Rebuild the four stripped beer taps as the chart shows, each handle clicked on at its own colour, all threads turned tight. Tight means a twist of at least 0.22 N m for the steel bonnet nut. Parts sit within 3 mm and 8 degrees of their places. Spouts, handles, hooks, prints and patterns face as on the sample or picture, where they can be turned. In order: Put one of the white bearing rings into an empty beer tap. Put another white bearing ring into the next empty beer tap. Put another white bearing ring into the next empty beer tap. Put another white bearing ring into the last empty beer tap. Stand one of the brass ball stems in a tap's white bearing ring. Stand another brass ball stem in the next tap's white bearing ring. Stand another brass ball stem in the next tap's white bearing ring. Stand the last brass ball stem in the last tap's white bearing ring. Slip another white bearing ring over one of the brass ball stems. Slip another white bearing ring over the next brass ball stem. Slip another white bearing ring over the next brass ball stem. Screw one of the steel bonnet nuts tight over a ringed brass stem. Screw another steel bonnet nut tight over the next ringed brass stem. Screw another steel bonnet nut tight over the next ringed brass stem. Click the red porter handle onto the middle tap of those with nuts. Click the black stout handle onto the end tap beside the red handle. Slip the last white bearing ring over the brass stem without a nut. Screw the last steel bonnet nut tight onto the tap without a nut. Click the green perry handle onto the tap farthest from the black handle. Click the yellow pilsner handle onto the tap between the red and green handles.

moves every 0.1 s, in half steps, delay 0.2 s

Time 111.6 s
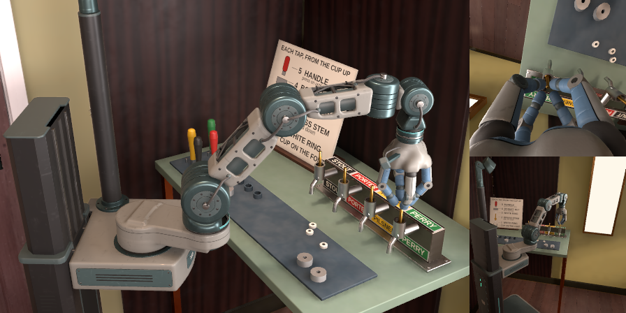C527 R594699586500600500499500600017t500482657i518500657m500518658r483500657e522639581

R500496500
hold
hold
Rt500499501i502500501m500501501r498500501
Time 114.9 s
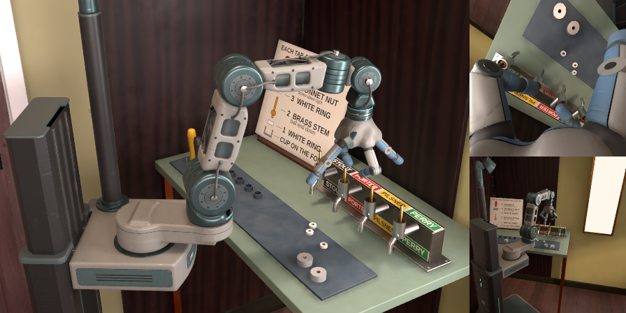C527 R567696607500600500460500591039t500472628i624500638m500530629r376500638e497625590

R467518526500484500500t500506496i497500503m500494494r502500502
R467520526500484500500t500501499i501500500m500498498r500500499
R469522525501482502500t500503498i496500503m500492496r502500502
R469522525501482502500t500504497i495500504m500490495r505500504
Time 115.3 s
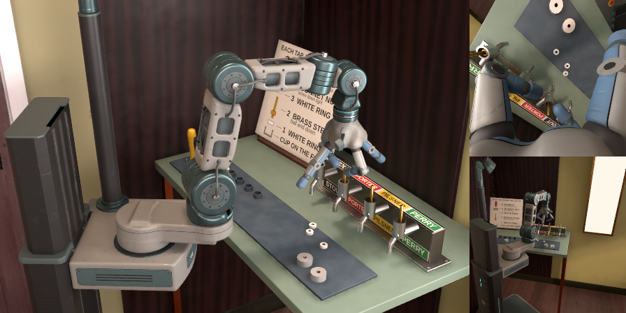C527 R560700612500600500448500585027t500479625i623500639m500524625r377500639e492624591

R468526524500484500500t500499502i497500502m500501503r504500503
R469528525500484500500i504500497m500503504r498500498
R470532524500482500500t500496503
R474536521500482500500
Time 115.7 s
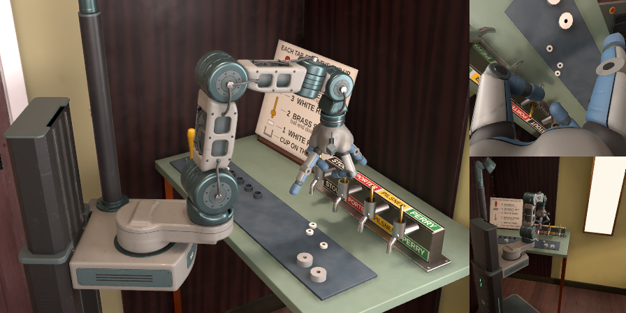C527 R553705618500600500437500578024t500478627i620500641m500521625r380500642e488623591

R475540517500484500500
R477542516500486500500
R484546513501488502500
R489546509501488502500
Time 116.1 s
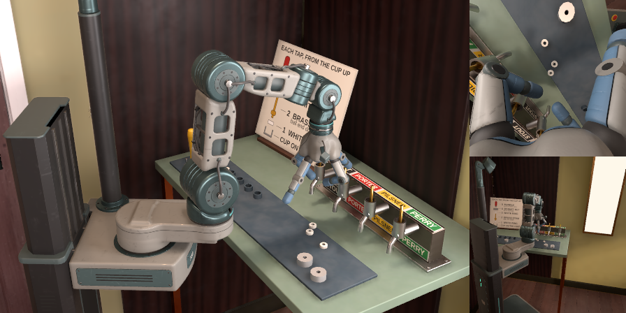C527 R548713622500600500429500570028t500477628i624500638m500523627r376500638e487623591

R495544504
R498542501
R500538500
R499534498
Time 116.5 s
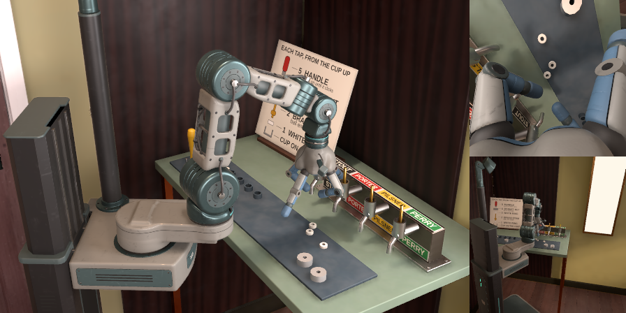C527 R546724623499600500424500566028t500477628i624500638m500523627r376500638e491624593

R500528500
R500524500
R500516500
R500512500
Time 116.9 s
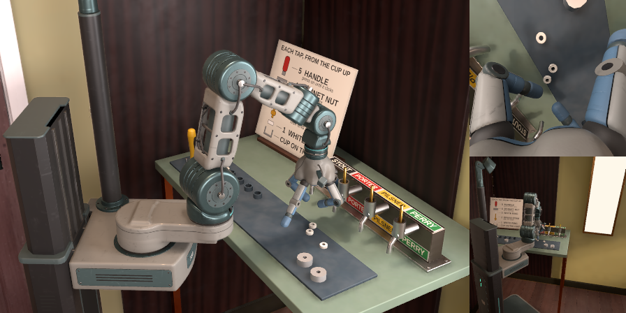C527 R546731623499600500425500566028t500477628i624500638m500523627r376500638e494625595

R500510500
R500510500
hold
hold
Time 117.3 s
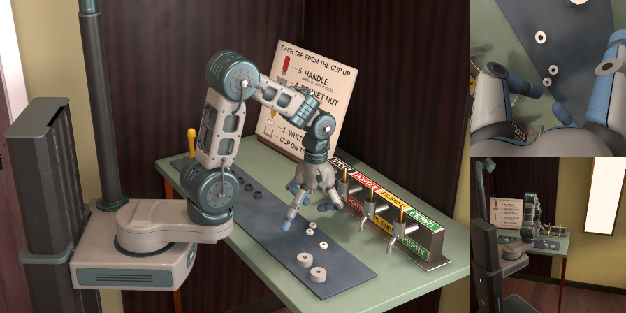C527 R546733623500600500425500566028t500477628i624500638m500523627r376500638e495625596

hold
R500526500498500501500
R500550500497500503500
R500554500497498503500
R500544500
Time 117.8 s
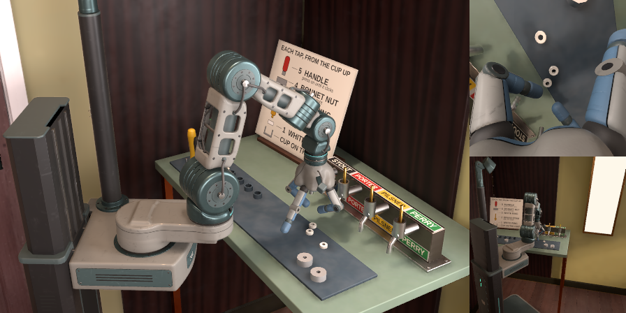C527 R546735623499600500425500566028t500477628i624500638m500523627r376500638e497625597

R498534501497500500500
R500528500
R500518500
R499510498i501500499
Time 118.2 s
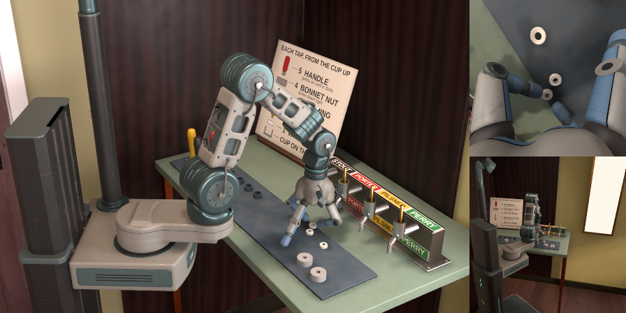C527 R546745623498600497424500565028t500477628i624500638m500523627r376500638e504628601

R500510500
hold
hold
Rt500505500i498500502m500495500
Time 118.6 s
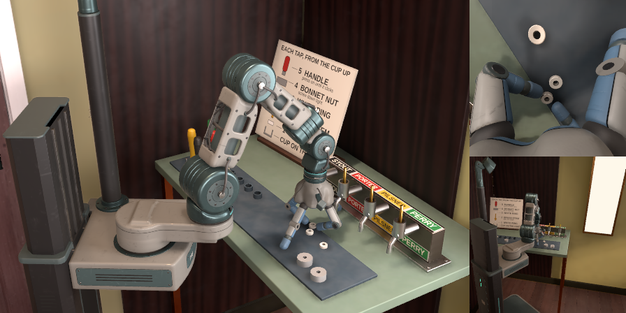C527 R546747623498600497424501565028t500477628i626500636m500523627r375500637e505629602

hold
Rt500505500m500495500
Rt500501500m500499500
Rt500502498i496500504m500497498r503500503
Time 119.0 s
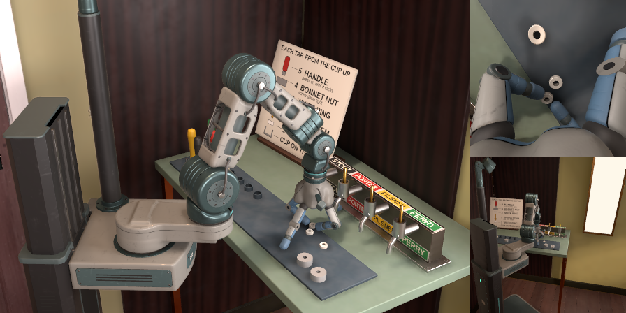C527 R546747623499600498424501565020t500481628i626500636m500519627r375500637e505629602

Rt500503498i493500506m500495497r506500506
Rt500504497i493500507m500495496
Rt500502499m500497498
Rt500501500m500499500r507500507
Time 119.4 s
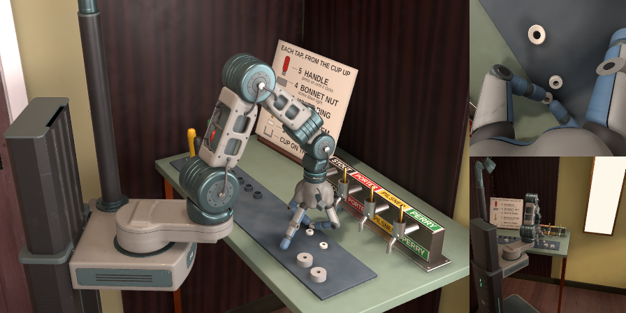C527 R546747623499600498424501565013t500484626i626500636m500515625r375500638e505629601

hold
Ri493500507
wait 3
R500506500
R500504500
R500500500t500501500i493500507r508500507
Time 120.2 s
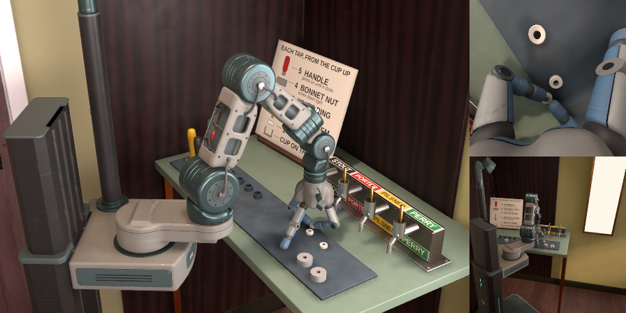C527 R546747623499600498424501565012t500484626i625500637m500515626r376500638e504629601

R500494500t500502499m500498499
R500490500i493500506r508500506
R499488498t500502498i492500506m500497498r508500506
R500480500t500503498i493500506m500496497r507500505
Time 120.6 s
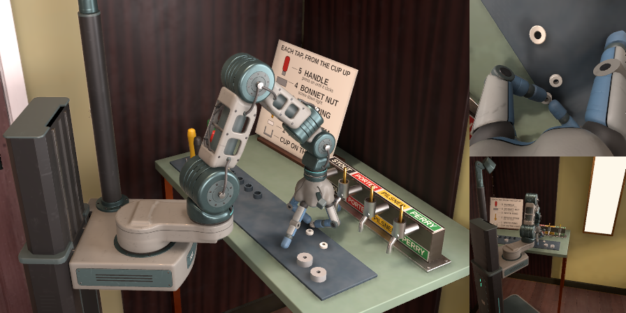C527 R546746623498600497424500565012t500485626i621500641m500515626r380500642e504628601

R500466500500500500500t500502499i493500505m500498499r507500505
R500446503503500497500t500501500i493500505m500499500r507500505
R499426506503502497500i496500502r507500504
R502408512504504499500i497500502m500498499r504500502
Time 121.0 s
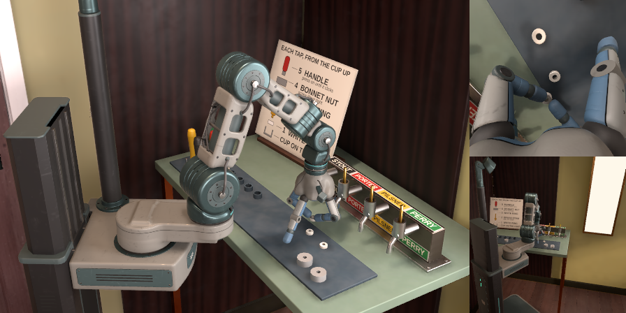C527 R546740623499600498424500565012t500485626i613500647m500515627r388500648e501627599

R506400523503504500500t500501499i497500502m500497498r502500501
R509400536500506500500i494500503r503500502
R510406551500506500500i495500503m500497497r505500503
R516418567500506500500t500502498i495500503m500496497r507500504
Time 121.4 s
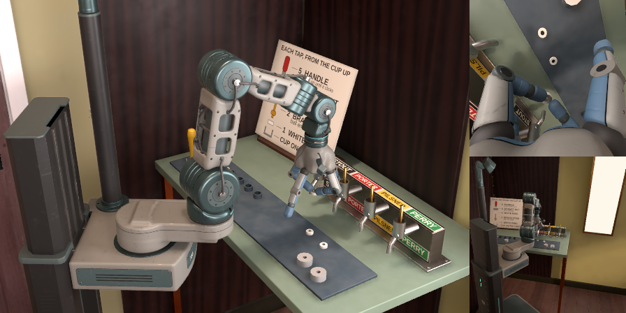C527 R547720627500600500426500567012t500485627i608500650m500515627r394500651e491624594

R519430577498506501500i494500503m500496496
R522450588498506501500r504500502
R520472592t500503498m500495497r503500501
R517498579501504502500i497500501
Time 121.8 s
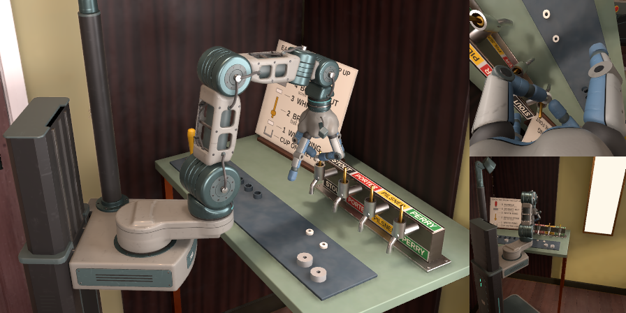C527 R551702644500600500430500571012t500485627i601500654m500515627r400500655e492624603

R515516560i498500501
R509524534
R502524512t500502499m500497497
R498514501t500501500i503500499m500498498r497500499
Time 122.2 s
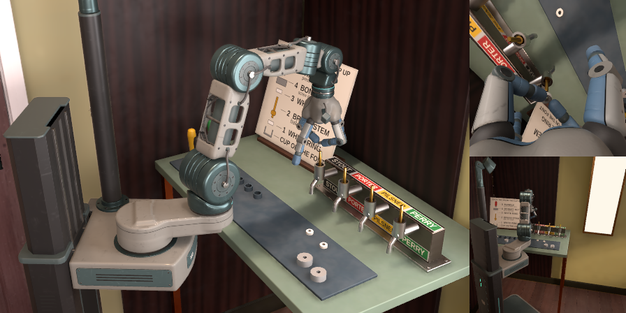C527 R554703658499600500431500572011t500485627i598500655m500515627r402500655e498627613

Ri506500497r494500497
R500502500t500501499i508500496r492500496
Rt500502498i507500496r493500496
hold
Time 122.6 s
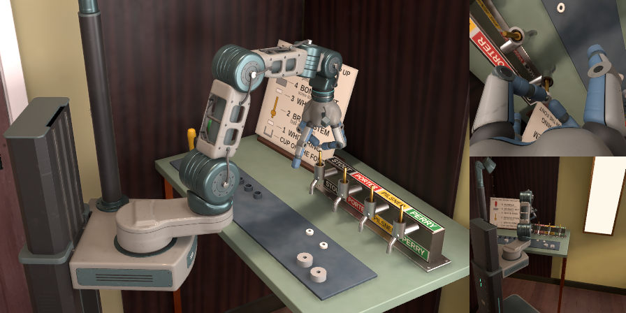C527 R554705658500600500431500572012t500485628i601500654m500515627r399500654e499627613

R500502497t500502499i504500497r496500497
R496504495i504500498r496500498
R496506495t500501499i504500498r496500498
R499508498
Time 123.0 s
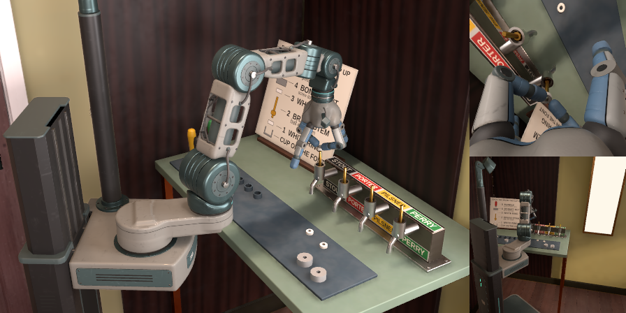C527 R553706657500600500431500572012t500485627i608500650m500515627r392500650e498627613

R500510500
R500510500i502500498r499500499
R500510500
R500510500
